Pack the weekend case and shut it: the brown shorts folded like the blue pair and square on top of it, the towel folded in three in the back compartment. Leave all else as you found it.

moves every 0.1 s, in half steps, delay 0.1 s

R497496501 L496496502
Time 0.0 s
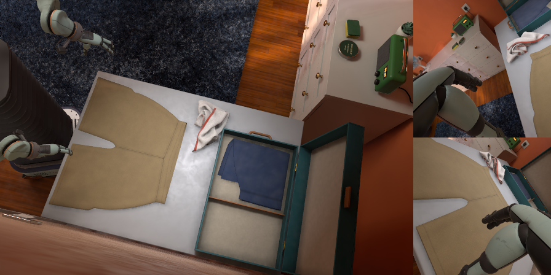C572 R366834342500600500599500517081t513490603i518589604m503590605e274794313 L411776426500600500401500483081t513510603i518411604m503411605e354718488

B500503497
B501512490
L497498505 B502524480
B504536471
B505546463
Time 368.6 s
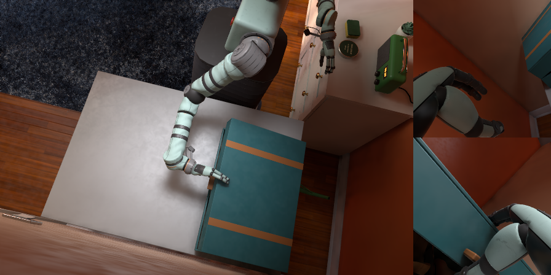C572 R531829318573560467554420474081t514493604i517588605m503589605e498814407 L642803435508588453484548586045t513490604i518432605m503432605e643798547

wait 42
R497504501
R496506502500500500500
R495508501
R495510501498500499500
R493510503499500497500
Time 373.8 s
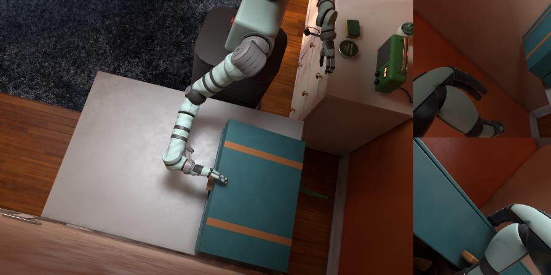C572 R529832318574558465552418475081t513494603i517588605m503589605e499815406 L642803435508588453484548586045t513490604i518432605m503432605e643798547

R493514503
R492514502498500499500
R492514502498502499500
R492512502499502497500
R492512502t501501501
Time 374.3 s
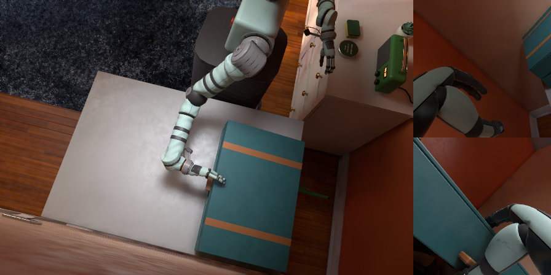C572 R528835318574556463551417476081t513494603i517588605m503589605e500816405 L642803435508588453484548586045t513490604i518432605m503432605e643798547

R491512504501500498500
R491514504499500497500
R492514502499500497500
R492512502499500497500t501502500
R491512504499500497500
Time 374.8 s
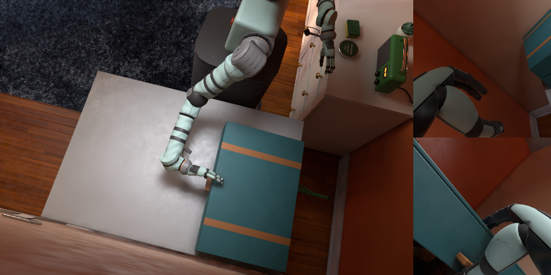C572 R527837319576553462548415477081t513493603i517588605m503589605e501816404 L642803435508588453484548586045t513490604i518432605m503432605e643798547

R491514504499502497500e529518494
R493514503e535520493
R493514503e527516493
R493514503501500498500
R492514502499502497500
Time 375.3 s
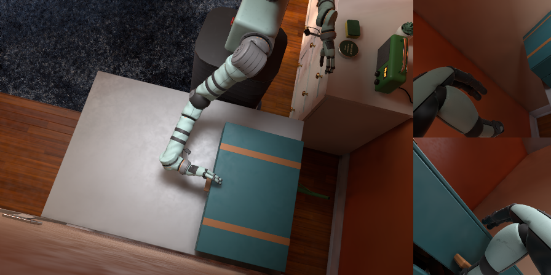C572 R526840319576552461546414477081t514494603i517588605m503589605e504817403 L642803435508588453484548586045t513490604i518432605m503432605e643798547

R493514500
R495514501
R496514502
R495514501500500500500e528514496
R495514501t499501501e532516494
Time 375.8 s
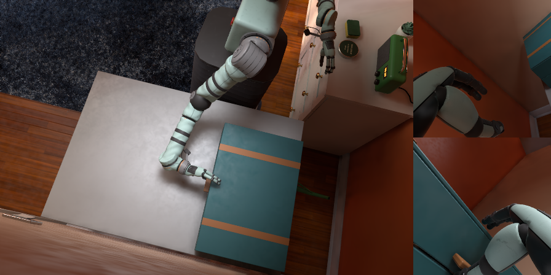C572 R525843319576550460545414477081t514493603i517588605m503589605e505818401 L642803435508588453484548586045t513490604i518432605m503432605e643798547

R496514502t499499501e527514493
R496514502t499497501
R495512501t499496500
R496510500
R496510500
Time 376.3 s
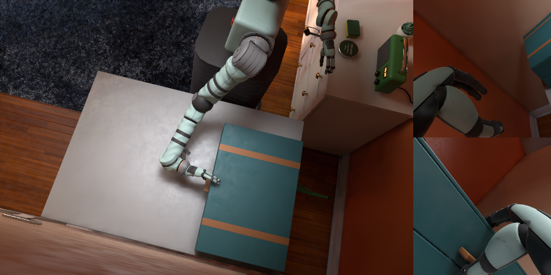C572 R525846319576550459545414477081t513491604i517588605m503589605e506818400 L642803435508588453484548586045t513490604i518432605m503432605e643798547

hold
Rt500499500
hold
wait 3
R495506497
hold
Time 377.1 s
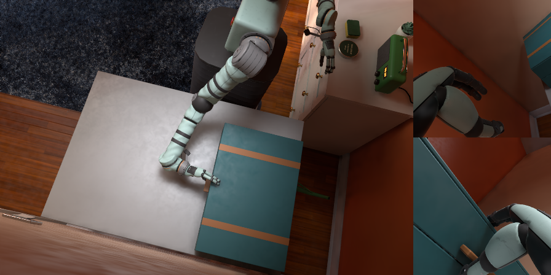C572 R525846319576550459545414477081t513489603i517588605m503589605e507818399 L642803435508588453484548586045t513490604i518432605m503432605e643798547

R496506500
hold
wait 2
R496508500
R496510500
R497510501
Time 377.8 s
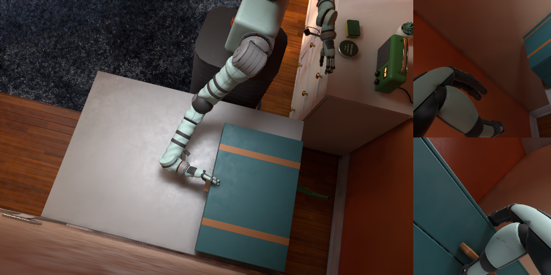C572 R524847319576550459545414477081t513489603i518589604m503590605e506818398 L642803435508588453484548586045t513490604i518432605m503432605e643798547

R497510501
R496512500i501500500
R496512500m500498500
R497512501i501498501
R497512501m500496501e527516498
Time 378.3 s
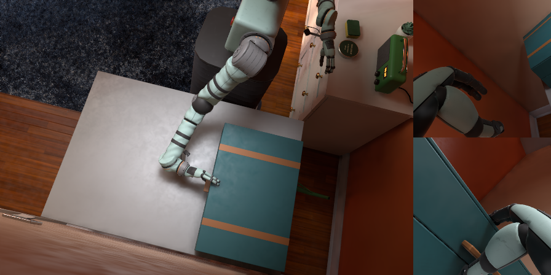C572 R524848319576550459544413477081t513490603i518591603m503592605e507818397 L642803435508588453484548586045t513490604i518432605m503432605e643798547

R496514500i500496501m500495501e531516495
R497514501i500495502e528514496
R496504500m500493501e517510506 L495500501500500500500
R496502500i500493503m500491502e514510508
Ri500493503 L493502500
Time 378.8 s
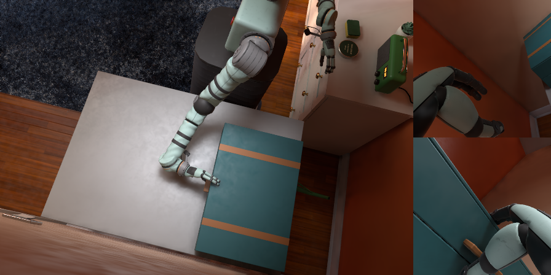C572 R524848319576550459544413477081t513489603i518592603m503593604e508818397 L643803436508588452484548586045t513490604i518432605m503432605e643798547

Ri500493502m500492501
Rm500493501
hold
Ri500494502m501493501
hold
hold
Ri500493502m500492502
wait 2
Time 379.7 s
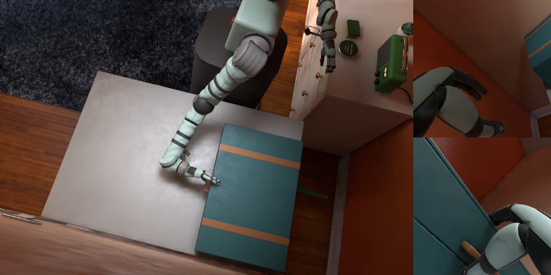C572 R524847319576550459544413477081t513489603i518590604m504590605e507818397 L643802436508587452484549586045t513490604i518432605m503432605e643798547

hold
hold
hold
Ri500493502m500492501
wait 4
Ri500492502
Ri500491502
Ri500490502
Ri500489502
R493508503503500499500i500488503 Lt500506500i500495500m500495500
R488504504503502499500i500487503m500492500 Lt500511500i500489500m500489500
R480500509502506501500i500485503m500493500 Lt500516500i500484500m500484500
R473498514502510501500i500487503 Lt500517499i500484499m500483500
